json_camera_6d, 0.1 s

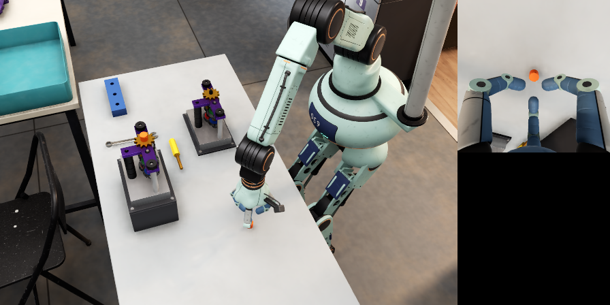R 60 173 1311, -1 66 75, -95 23 -21, 30, tips 0 -23 133, 20 11 132, -20 11 132. Base. Camera 1147, 1 -67 -75
{"arm": {"position": [0.060, 0.173, 1.311], "rotation": [0.311, 0.712, -0.630, -0.950, 0.226, -0.213], "gripper": 0.030, "thumb": [0.000, -0.023, 0.133], "index": [0.020, 0.011, 0.132], "middle": [-0.020, 0.011, 0.132]}, "base": [0.000, 0.000, 0.000]}

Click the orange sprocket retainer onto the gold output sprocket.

{"arm": {"position": [0.060, 0.178, 1.317], "rotation": [0.311, 0.711, -0.631, -0.950, 0.226, -0.214], "gripper": 0.030, "thumb": [0.000, -0.023, 0.132], "index": [0.020, 0.011, 0.132], "middle": [-0.020, 0.011, 0.133]}, "base": [0.000, 0.000, 0.000]}
